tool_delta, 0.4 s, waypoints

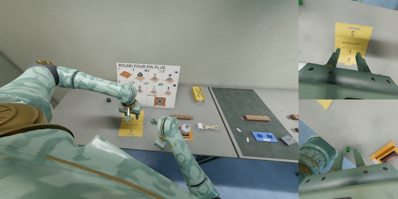R 74 578 169, 0 100 0, 58 0 82, 32. L -101 523 298, 0 100 0, -99 0 13, 48. Base. Head 28 50. Camera 620, 0 77 64, 100 0 0

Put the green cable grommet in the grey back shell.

R499499516500501501500 B500500500
